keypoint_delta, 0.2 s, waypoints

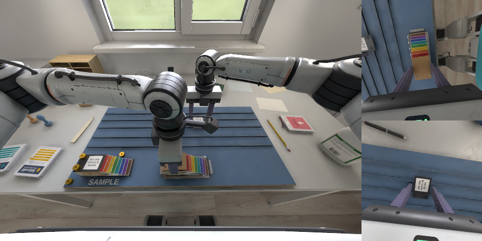R 85 420 376, 0 100 0, 100 0 1, 66. L -21 382 163, 1 100 0, 2 0 -100, 57. Base. Head 0 49. Camera 458, 0 75 66, 100 0 0

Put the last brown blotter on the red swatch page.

R500506500512500500488500500 L500507500499500490501500510 B500500500
